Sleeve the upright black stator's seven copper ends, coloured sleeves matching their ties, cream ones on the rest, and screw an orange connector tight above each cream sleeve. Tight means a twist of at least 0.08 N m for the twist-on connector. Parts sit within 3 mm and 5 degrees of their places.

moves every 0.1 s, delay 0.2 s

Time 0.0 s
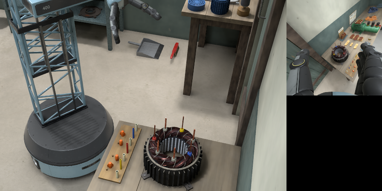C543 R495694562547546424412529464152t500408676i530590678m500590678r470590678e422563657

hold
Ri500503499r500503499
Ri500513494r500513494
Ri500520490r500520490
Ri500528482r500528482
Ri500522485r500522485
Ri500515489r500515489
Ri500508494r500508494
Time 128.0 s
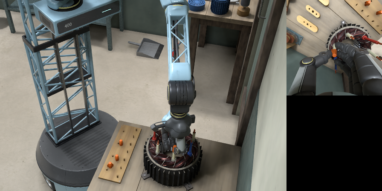C543 R534775477500600499481501598011t500483675i530510676m500517679r470511676e522651579

R500501500500521500500
R500500500500519499500
R500500500500514499500
R500500500500499500500
hold
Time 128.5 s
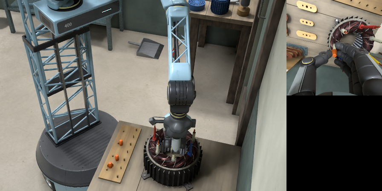C543 R534775477500600499514501599013t500482675i530510676m500518680r470511676e523653580

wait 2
Rm500487495
Rt500508497m500488495
R500499500t500503499m500495498
R500498500t500499500m500500501
R500497500i500501500m500501500r500501500
R500496500t500499500
R500491500i500502500m500501499r500502500
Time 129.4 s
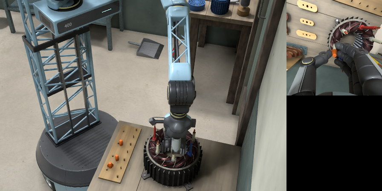C543 R534775477500600499508501600015t500482675i530510676m500519680r470511676e523653580

R500484500t500498499i500503500m500501499r500503500
R494479505500497500500t500494500i500508501m500506500r500507501
R486477511500492500500t500495500i500509501m500505499r500508501
R476480519500488500500i500508501m500503499r500508501
R467485527500485500500t500498500i500505501m500500499r500505501
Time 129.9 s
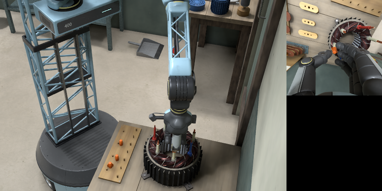C543 R532767479500600499503501600024t500477675i530517677m500524679r470517677e522646583

R462491532501484501500i500503501r500503501
R460494533501484501500m500499500
R460497533501484501500
R460499534501484501500
R460501534501484501500i500501500
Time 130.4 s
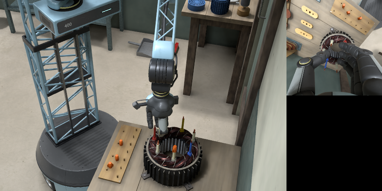C543 R515762493501600499478501598025t500475675i530522678m500524678r470522678e518628591

R460505533500484501500r500501500
R461511532500484501500
R462517530501484501500
R466526527501484501500
R470533524501484500500e494503482
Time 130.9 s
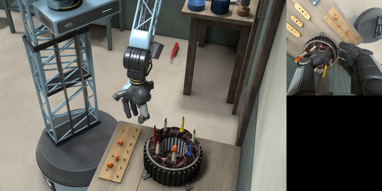C543 R492766512501600499448501585025t500475675i530523678m500523678r470523678e511615592

R476539521501484500500e497511477
R481544517500484501500
R485547512500484501500
R489548509500484500500
R493544505500485500500
